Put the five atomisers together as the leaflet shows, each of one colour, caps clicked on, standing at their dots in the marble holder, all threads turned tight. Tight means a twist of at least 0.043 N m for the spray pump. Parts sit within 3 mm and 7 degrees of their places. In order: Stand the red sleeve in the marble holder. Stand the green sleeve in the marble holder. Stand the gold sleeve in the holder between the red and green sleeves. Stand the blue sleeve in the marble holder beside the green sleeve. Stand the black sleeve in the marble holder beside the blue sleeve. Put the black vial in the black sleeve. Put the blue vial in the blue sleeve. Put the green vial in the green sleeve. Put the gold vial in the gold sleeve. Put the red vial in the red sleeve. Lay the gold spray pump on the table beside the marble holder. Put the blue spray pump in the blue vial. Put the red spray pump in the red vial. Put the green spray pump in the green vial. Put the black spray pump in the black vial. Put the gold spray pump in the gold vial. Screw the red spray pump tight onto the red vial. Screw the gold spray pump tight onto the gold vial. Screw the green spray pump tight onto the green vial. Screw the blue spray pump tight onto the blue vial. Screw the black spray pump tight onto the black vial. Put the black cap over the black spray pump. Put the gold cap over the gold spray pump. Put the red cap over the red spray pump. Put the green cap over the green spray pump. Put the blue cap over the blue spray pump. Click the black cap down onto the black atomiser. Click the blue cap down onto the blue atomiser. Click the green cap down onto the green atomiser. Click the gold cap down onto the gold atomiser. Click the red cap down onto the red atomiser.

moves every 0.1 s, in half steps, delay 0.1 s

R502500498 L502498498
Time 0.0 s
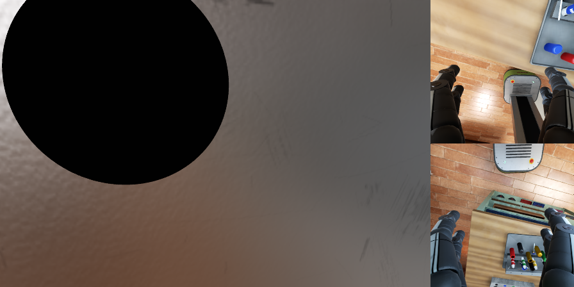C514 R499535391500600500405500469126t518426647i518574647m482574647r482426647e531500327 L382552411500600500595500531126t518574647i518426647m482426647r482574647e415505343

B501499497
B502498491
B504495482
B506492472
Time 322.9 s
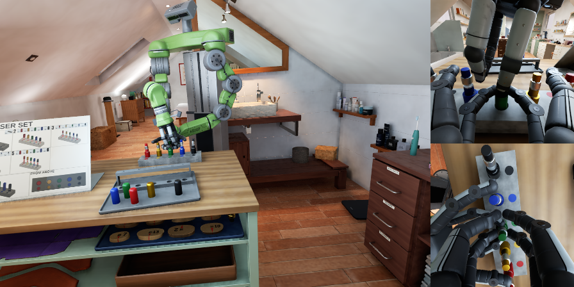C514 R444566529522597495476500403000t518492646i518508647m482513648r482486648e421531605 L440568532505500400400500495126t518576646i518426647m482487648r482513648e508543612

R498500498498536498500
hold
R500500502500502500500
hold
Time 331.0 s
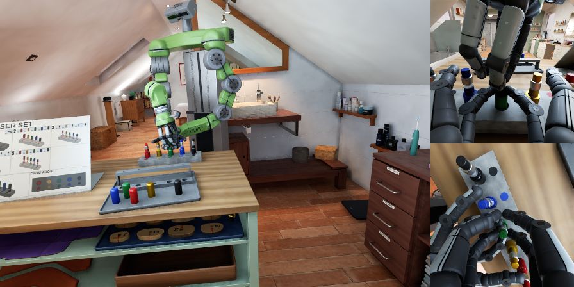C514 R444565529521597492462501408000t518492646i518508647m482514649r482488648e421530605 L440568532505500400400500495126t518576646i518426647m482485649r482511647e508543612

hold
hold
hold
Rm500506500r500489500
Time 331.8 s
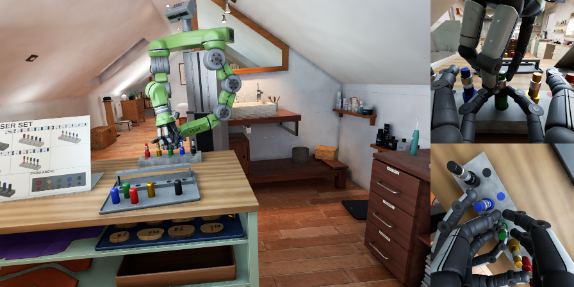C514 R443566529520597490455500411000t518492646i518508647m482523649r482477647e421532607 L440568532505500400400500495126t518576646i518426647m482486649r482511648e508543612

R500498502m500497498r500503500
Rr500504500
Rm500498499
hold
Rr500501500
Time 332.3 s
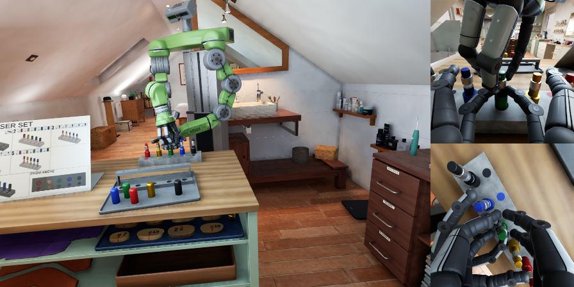C514 R443565528520597490455500411000t518492646i518508647m482520647r482480647e421532606 L440568532505500400400500495126t518576646i518426647m482486649r482511648e508543612

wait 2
Lm500491500r500513500
Lm500487500r500511499
Lr500510498
Lm500493500r500507499
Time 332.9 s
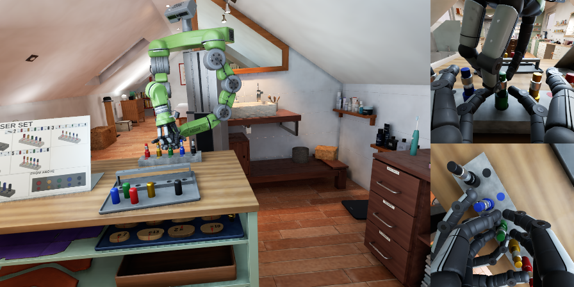C514 R443566528520597490455500411000t518492646i518508647m482520647r482480647e421532607 L440568532505500400400500495126t518576646i518426647m482478648r482519647e508543612

Lm500501499r500502500
Lm500504499r500499501
Lm500504499
Lr500498500
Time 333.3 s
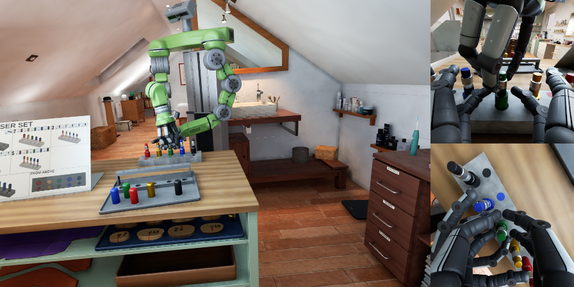C514 R443565528520597490455500411000t518492646i518508647m482520647r482480647e421532607 L440568532505500400400500495126t518576646i518426647m482478647r482522647e508543612

hold
Lm500501499
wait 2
R500494506500476500500 L498498508
R502490508500448500500 L498498516
R502488510500422500500 L499498524
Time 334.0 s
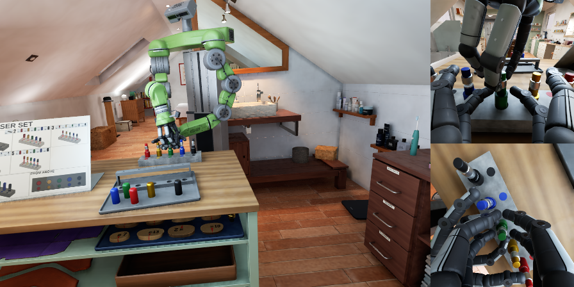C514 R444565529522597494472500404000t518492646i518508647m482520647r482480647e421530605 L440568534505500400400500495126t518576646i518426647m482479646r482521647e508543612

R500486514500402500500 L501500526
R496482514500394500500 L503500528
R496482514500392500500 L509498526
R494482512500392500500 L516498518
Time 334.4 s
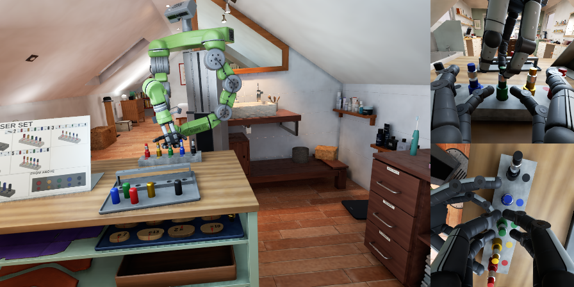C514 R443561532520597511547500412000t518492646i518508647m482520647r482480647e422520600 L441568539505500400400500495126t518576646i518426647m482479646r482521647e510543611

R492482512500392500500 L522498511
R492484510500392500500 L526498507
R494486508500392500500 L526498503
R496486506500392500500 L526498503
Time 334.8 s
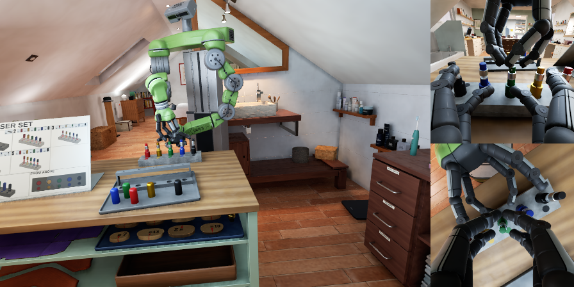C514 R442559534509597521593500463000t518492646i518508647m482520647r482480647e424510597 L445568540505500400400500495126t518576646i518426647m482479646r482521647e514543612

R498490506500392500500 L526498503
R502494504500394500500 L526498501
R502496500500394500500 L526498499
R504498498498392500500e520498513 L520498491
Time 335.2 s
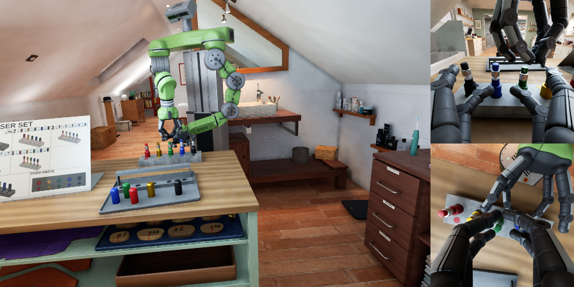C514 R441557534491597521591499542000t518492646i518508647m482520647r482480647e428501596 L451568540505500400400500495126t518576646i518426647m482479646r482521647e519541613

R508498496498392500500 L512500484
R508498494500392500500 L505500478
R510498494500392500500e509518526 L503498476
R512500494500394500500e505526530 L501498480
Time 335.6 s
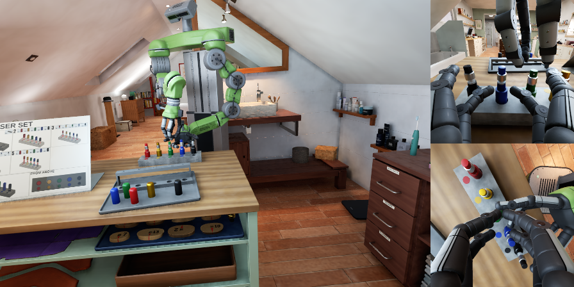C514 R443557532479598505522500598000t518492646i518508647m482520647r482480647e433501602 L454568535505500400400500495126t518576646i518426647m482479646r482521647e521541615

R514498492500394500500 L500498488
R518496492498394500500 L500498496
R520500493498392500500 L500500500
R522500495500394498500
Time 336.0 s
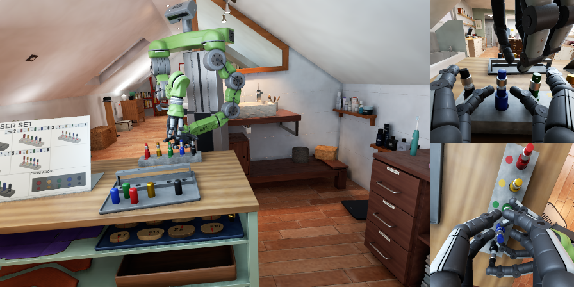C514 R446557529480597490453500588000t518492646i518508647m482520647r482480647e433504607 L454568533505500400400500495126t518576646i518426647m482479646r482521647e520541616

R522500495500394498500
R522502497500394500500
R524504499498394500500
R522508503498394500500
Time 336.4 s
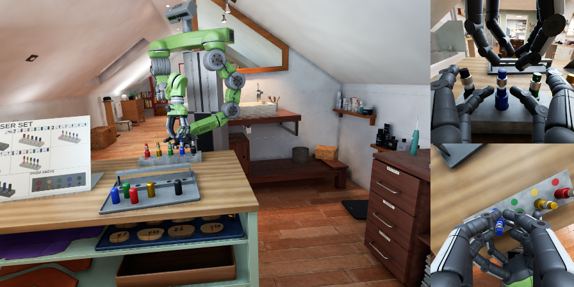C514 R452557528496598478402500518000t518492646i518508647m482520647r482480647e430507614 L454568533505500400400500495126t518576646i518426647m482479646r482521647e520541616

R518512506500392500500
R514512506500392498500
R512512508500396498500
R508510508500414500500
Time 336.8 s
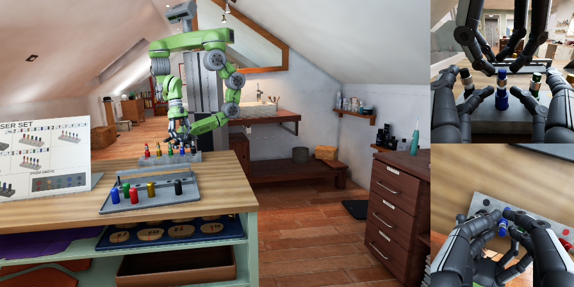C514 R456560528512597481414500450000t518492646i518508647m482520647r482480647e428506614 L454568533505500400400500495126t518576646i518426647m482479646r482521647e520541616

R504508508500434500500
R502504506500464498500
hold
hold
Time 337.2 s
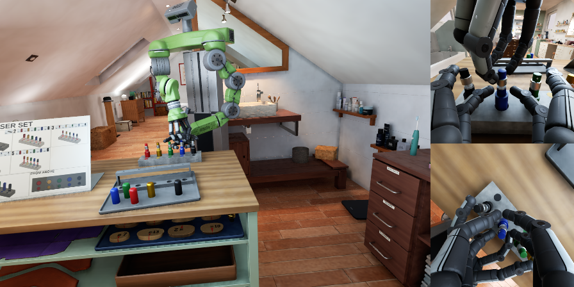C514 R457562529519597487440501420000t518492646i518508647m482520647r482480647e426505612 L454568533505500400400500495126t518576646i518426647m482479646r482521647e520541616

R500498504498500500500
hold
R498498502500500500500
R498498502
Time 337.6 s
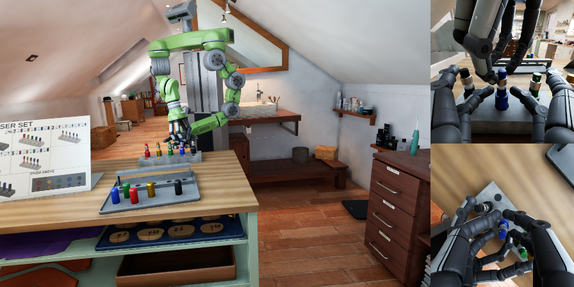C514 R458562529519597486440500420000t518492646i518508647m482520647r482480647e426505612 L454568533505500400400500495126t518576646i518426647m482479646r482521647e520541616

hold
hold
L498498504
hold
hold
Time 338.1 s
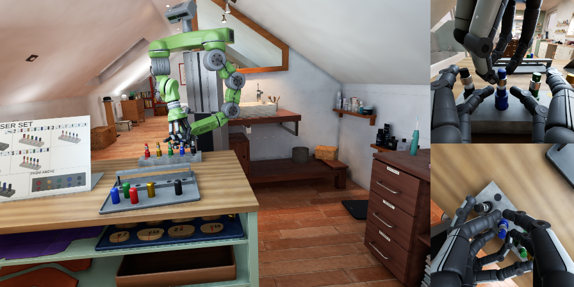C514 R457562529519597487440501420000t518492646i518508647m482520647r482480647e426505612 L454568533505500400400500495126t518576646i518426647m482479646r482521647e520541616

L498498502
hold
hold
Lm500510500r500491500
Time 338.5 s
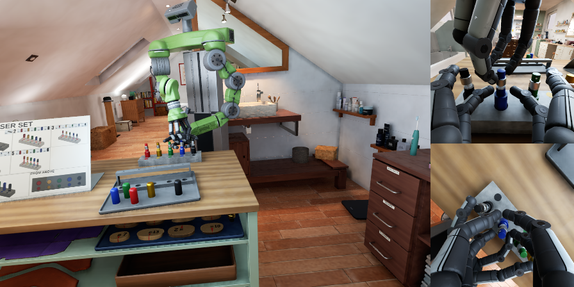C514 R457562529519597487440501420000t518492646i518508647m482520647r482480647e426505612 L454568533505500400400500495126t518576646i518426647m482479646r482521647e520541616

Lm500515498r500485498
Lm500515498r500485498
Lm500512497r500487497
Lm500517494r500482494
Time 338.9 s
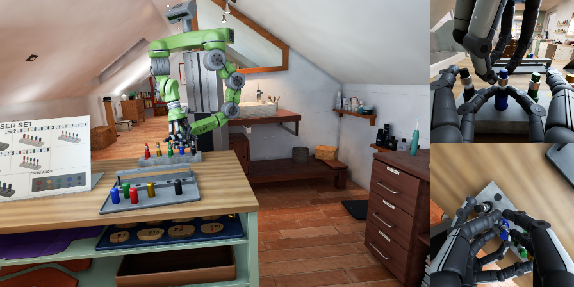C514 R457562529519597487440501420000t518492646i518508647m482520647r482480647e426505612 L454568533505500400400500495126t518576646i518426647m482487647r482514648e520541616

hold
Lm500517494
hold
hold
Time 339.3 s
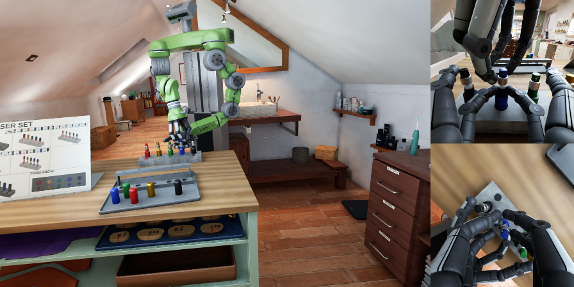C514 R457562529519597487440501420000t518492646i518508647m482520647r482480647e426505612 L454568533505500400400500495126t518576646i518426647m482487648r482513648e520541616

R498508500
R496516498500500502500
R496512498
hold
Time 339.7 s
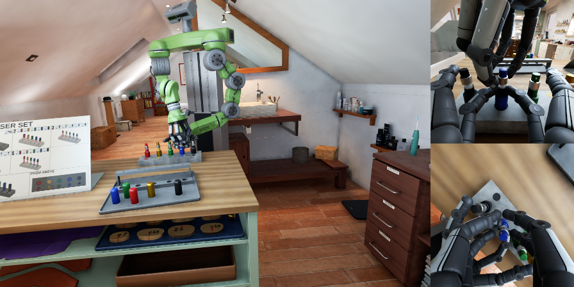C514 R457564529518598487440500420000t518492646i518508647m482520647r482480647e426506612 L454568533505500400400500495126t518576646i518426647m482487648r482513648e520541616

hold
hold
R498498504
Rm500492500r500508500
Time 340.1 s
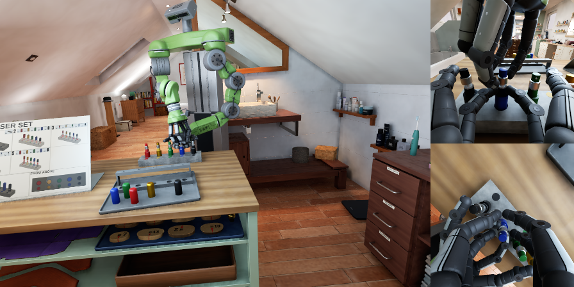C514 R457564529518598487440500420000t518492646i518508647m482520647r482480647e426506612 L454568533505500400400500495126t518576646i518426647m482487648r482512648e520541616

Rm500485497r500515497
hold
R500498502m500485496r500513496
Rm500483495r500517495
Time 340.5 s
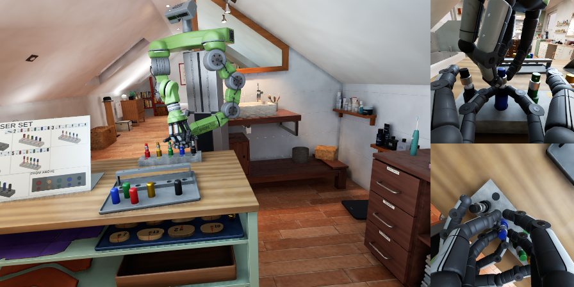C514 R457564529518598487440500420000t518492646i518508647m482514647r482486647e426506612 L454568533505500400400500495126t518576646i518426647m482487648r482512648e520541616

hold
Rr500517494
Rm500483493
hold
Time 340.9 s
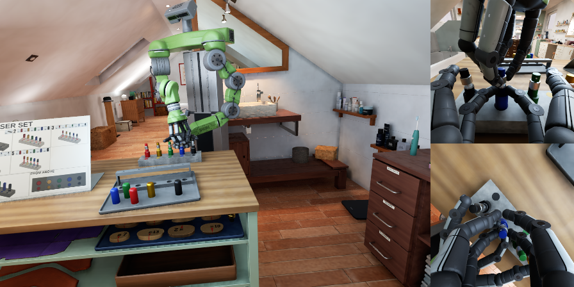C514 R457564529518598487440500420000t518492646i518508647m482514648r482488648e426506612 L454568533505500400400500495126t518576646i518426647m482487648r482512648e520541616

hold
R498498500498524500500
R496498498498552500500
R492500498500578500500
R490500496500596500500
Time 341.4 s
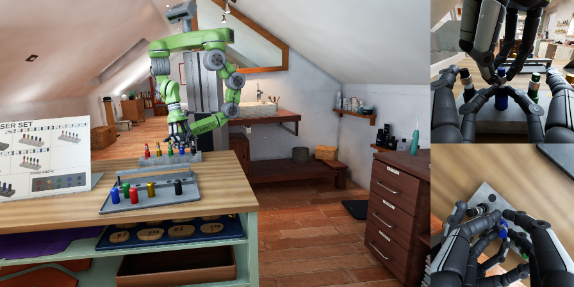C514 R456564528514597482421500438000t518492646i518508647m482514648r482488648e427508614 L454568533505500400400500495126t518576646i518426647m482487648r482512648e520541616

R490502498500604500500
R488500500498606500500
R486500502498606500500
R486502504500606500500
